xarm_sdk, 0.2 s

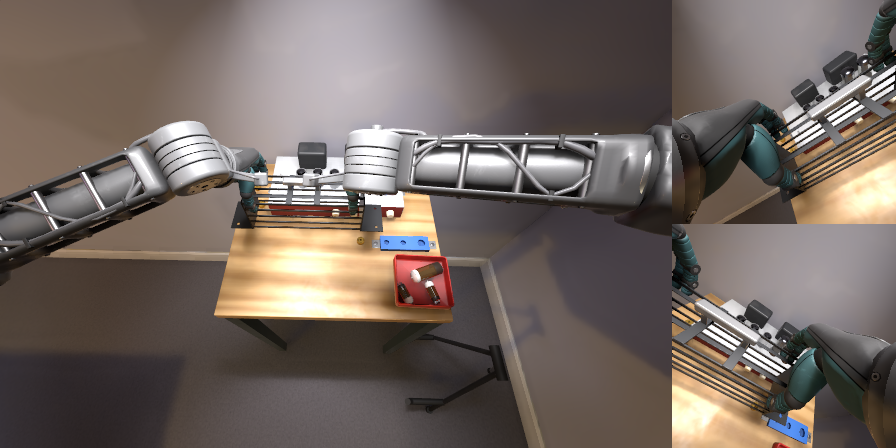R 569 -29 203, 0 0 -100, 100 -2 0, 65, tips 15 6 124, 24 87 125, 7 86 125, -10 43 56. L 571 172 205, 0 0 -100, -100 1 0, 65, tips 15 -6 124, 24 -87 125, 7 -85 125, -10 -43 56. Head 1 59. Camera 228 1 648, 51 1 -86, 2 -100 0
right.set_servo_cartesian([568.6, -28.8, 203.2, -179.8, 0.0, 88.6])
right.set_gripper_position(577)
right.move_thumb(15.2, 6.5, 124.1)
right.move_index(24.2, 87.3, 125.4)
right.move_middle(6.8, 85.9, 125.4)
right.move_ring(-9.9, 42.7, 55.7)
left.set_servo_cartesian([570.6, 172.4, 204.5, 179.7, 0.2, -90.8])
left.set_gripper_position(579)
left.move_thumb(15.3, -5.9, 124.2)
left.move_index(23.9, -87.2, 125.3)
left.move_middle(6.5, -85.5, 125.2)
left.move_ring(-9.9, -42.6, 56.0)
head.move(0.9, 59.1)

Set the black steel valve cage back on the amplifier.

right.set_servo_cartesian([617.2, -50.8, 224.4, -180.0, -0.1, 88.7])
right.set_gripper_position(441)
right.move_thumb(16.2, 37.9, 120.2)
right.move_index(23.2, 70.8, 124.4)
right.move_middle(5.8, 70.9, 122.3)
left.set_servo_cartesian([619.1, 150.3, 225.2, 180.1, 0.2, -90.8])
left.set_gripper_position(444)
left.move_thumb(17.3, -40.0, 119.2)
left.move_index(22.9, -68.7, 123.8)
left.move_middle(5.5, -70.0, 122.2)
left.move_ring(-9.9, -42.5, 56.0)
head.move(0.8, 59.0)
